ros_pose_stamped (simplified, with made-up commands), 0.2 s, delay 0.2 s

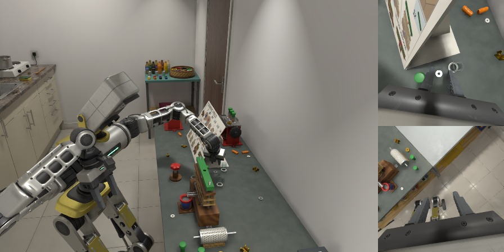R 295 -270 333, 29 0 -96, 0 -100 0, 57. L 445 457 71, -1 48 -88, 100 2 0, 30. Base. Camera 775 -803 911, -33 84 -43, 93 37 2
right_pose: {position: {x: 0.2953, y: -0.2697, z: 0.3334}, orientation: {x: -0.989, y: -0.002, z: -0.149, w: 0.000}}
right_gripper: {position: 0.0575}
left_pose: {position: {x: 0.4451, y: 0.4572, z: 0.0714}, orientation: {x: -0.678, y: -0.692, z: -0.175, w: 0.176}}
left_gripper: {position: 0.0298}
base: {forward: 0.0000, left: 0.0000, turn_left: 0.000}

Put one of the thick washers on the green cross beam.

right_pose: {position: {x: 0.2952, y: -0.2697, z: 0.3334}, orientation: {x: -0.989, y: -0.002, z: -0.149, w: 0.000}}
left_pose: {position: {x: 0.4461, y: 0.4568, z: 0.0527}, orientation: {x: -0.678, y: -0.693, z: -0.175, w: 0.175}}
